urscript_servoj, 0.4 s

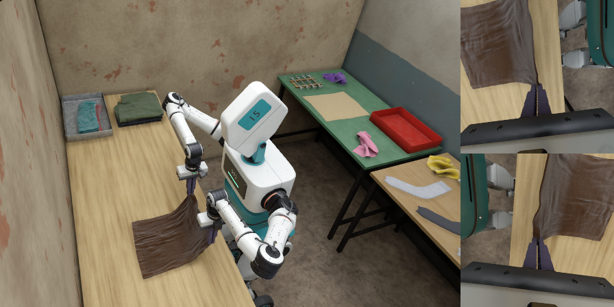R joints 119 39 -100 134 -69 81 5, 290 -125 927, 2 -1 -100, 100 -5 2, 4. L joints 114 45 -96 134 108 -86 -5, 304 147 926, 3 0 -100, -100 5 -3, 4. Torso joints 280. Base. Camera 717 876 2134, -39 -64 -66, -89 43 11
servoj([2.0842, 0.6827, -1.7486, 2.3448, -1.2030, 1.4183, 0.0804]) # right
rq_move(246) # right
servoj([1.9893, 0.7799, -1.6773, 2.3351, 1.8899, -1.5077, -0.0941]) # left
rq_move(247) # left
set_torso([0.280])
set_base([0.000, 0.000, 0.0000])

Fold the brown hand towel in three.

servoj([2.0786, 0.6823, -1.7507, 2.3538, -1.2061, 1.4129, 0.0861]) # right
rq_move(243) # right
servoj([1.9846, 0.7815, -1.6791, 2.3428, 1.8887, -1.5044, -0.0894]) # left
rq_move(243) # left
set_base([0.000, 0.000, -0.0002])
